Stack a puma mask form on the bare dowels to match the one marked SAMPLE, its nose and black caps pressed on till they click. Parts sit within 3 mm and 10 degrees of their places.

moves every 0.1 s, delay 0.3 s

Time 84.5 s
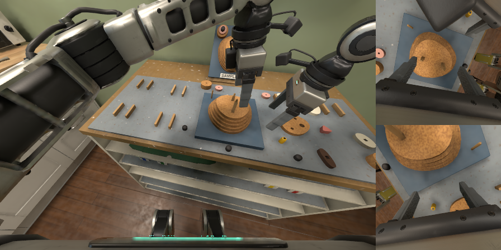C550 R561575320480597511545499589088e621524262 L534559327519598499488501401090e458526307 E500550

B500500460
B500500476
L499500501
R499500501e499494501 L498500501
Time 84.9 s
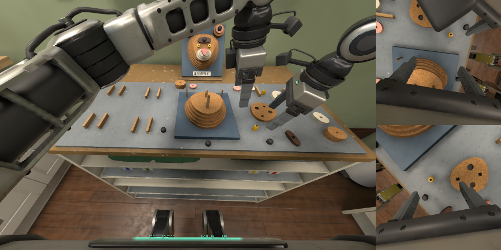C550 R560575320480597511545499589088e621524262 L534559327519598499488501401090e458526307 E500550

Re499495501
hold
hold
hold
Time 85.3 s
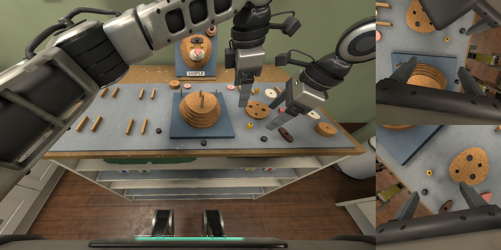C550 R560575320480597511545499589088e621523262 L534560327519598499488501401090e458526307 E500550

hold
R501501509499500498500 L493499503
R503503520497499495522 L483499508500499501500
R505506536495498490500 L468498515500498502500
R507508546493498487500 L456496520500498503500
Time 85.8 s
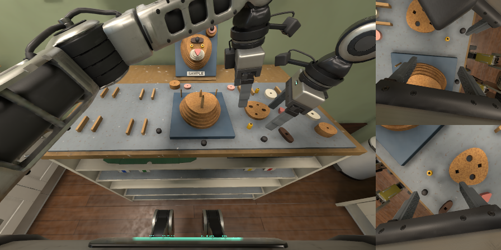C550 R560575320480597511545499589088e620523263 L534560327519598499488501401090e456526308 E500550

R506509541494498489500 L448495524500498504500
R504510528496499492500e478495527 L445494525500498505500
R503509514 L444494525500497505500
R501506505 L444494525500497504500e466493497
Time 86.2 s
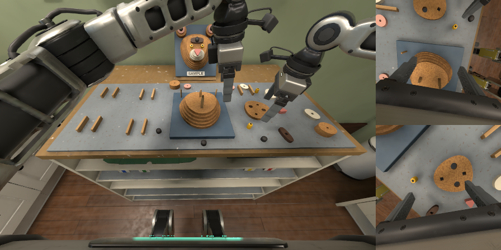C550 R563578336495600502542501591110e610520280 L519558334516599499490501400090e444526309 E500550

L444494526500498504500e467485494
L444494526500498504500e472486494
L444494525500497504500e477491495
L445495525500497505500
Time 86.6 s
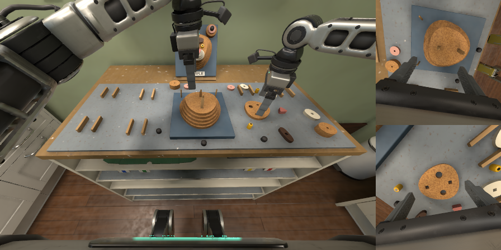C550 R564581341500600500542501591110e607519284 L494556345510600500494501400090e430523308 E500550

L447495524500497504500
L452497522500498504500
L465501516
L479504510500499502500
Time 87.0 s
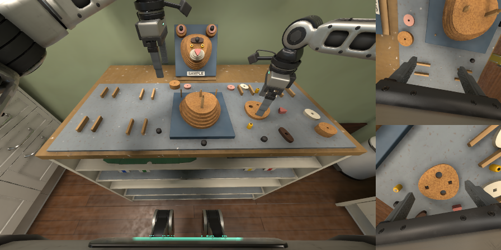C550 R564581341500600500542500591110e607519284 L470553356504600500498500400090e421520305 E500550

R500500500 L490505505
L497505501
hold
hold
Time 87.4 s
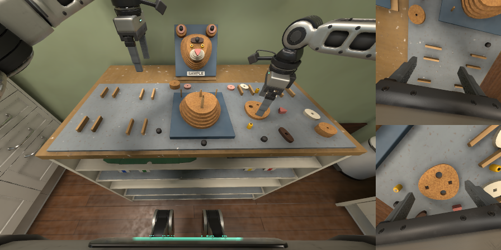C550 R564581341500600500542500591110e607519284 L457553362501600500500500400090e419520305 E500550

hold
R500503500500499499500
R499506500
R499510501
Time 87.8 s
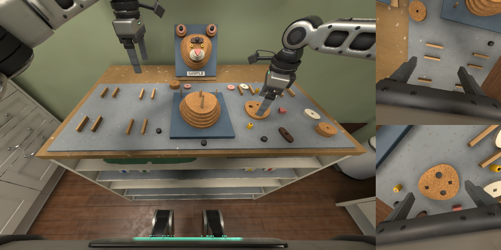C550 R564581341500600500542500591110e607519284 L456555362500600500500500400090e418521305 E500550

R499514501
R500515500
R500512500
R500507500
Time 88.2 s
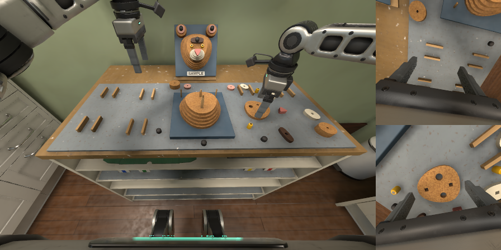C550 R563585342500600500541500591110e606521285 L456555362500600500500500400090e418521305 E500550

R500504500500499500460
R500502500500499500460
R500501500500500500460
R500500500500500500490
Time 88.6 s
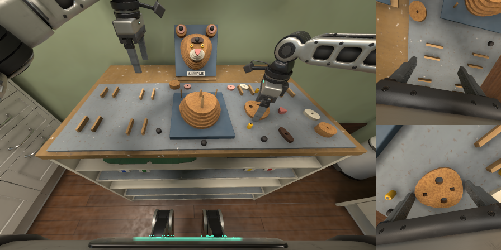C550 R563589342500600500541500591110e606522285 L456555362500600500500500400090e418521305 E500550

R500499500500500500490
R500495500500500500490
R499489500
R492479499500498500500
R483470498500496500500e493486504
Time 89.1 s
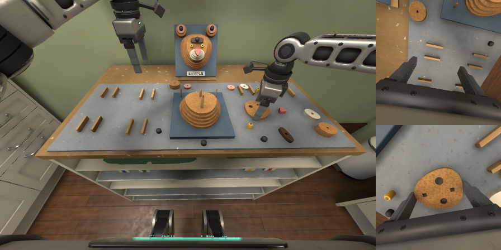C550 R563589342501600500541500591098e606522285 L456555362500600500500500400090e418521305 E500550

R470464497500493500500e486481509
R459462495500491500500e480480513
R451464495500489500500e474482517
R446468495500488500500e469481518
